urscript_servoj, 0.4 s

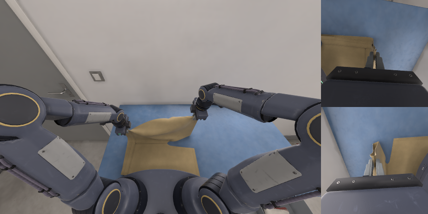R joints -28 12 -21 111 -21 53 108, 420 -204 450, 16 0 -99, -99 0 -16, 9. L joints -12 20 -11 124 -32 32 117, 393 212 346, 15 0 -99, 99 0 15, 6. Torso joints 592. Base. Camera 51 -1 959, 66 -1 -75, -1 -100 0
servoj([-0.4952, 0.2070, -0.3691, 1.9460, -0.3653, 0.9170, 1.8919]) # right
rq_move(235) # right
servoj([-0.2091, 0.3419, -0.1880, 2.1675, -0.5661, 0.5598, 2.0495]) # left
rq_move(241) # left
set_torso([0.592])
set_base([0.000, 0.000, 0.0000])

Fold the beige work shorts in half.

servoj([-0.5540, 0.0617, -0.3597, 2.0798, -0.4670, 0.8875, 2.0034]) # right
rq_move(242) # right
servoj([-0.2761, 0.2631, -0.2461, 2.2819, -0.6838, 0.4673, 2.1672]) # left
set_base([0.000, 0.000, 0.0001])
